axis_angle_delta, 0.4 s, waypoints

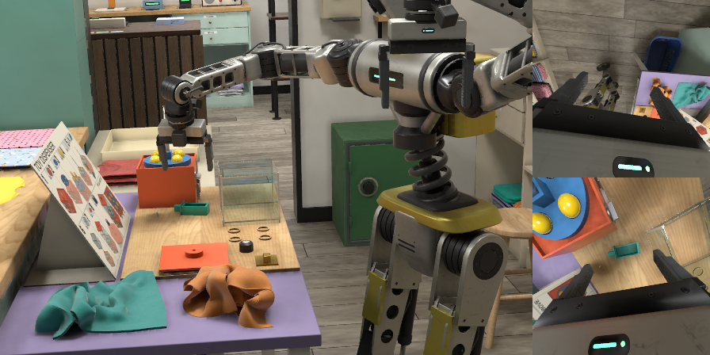R 358 -503 140, -16 -20 -97, -78 62 0, 106. L 340 420 444, 0 0 -100, 84 -54 0, 110. Base. Camera 1163 1462 697, -45 -85 -27, -88 47 -4

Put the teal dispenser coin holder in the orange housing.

right position: -0.4 -0.5 -11.1; rotation: 0.26 -0.38 0.89 0.4
left position: 0.0 0.0 0.0
base: 0.0 0.0 0.0
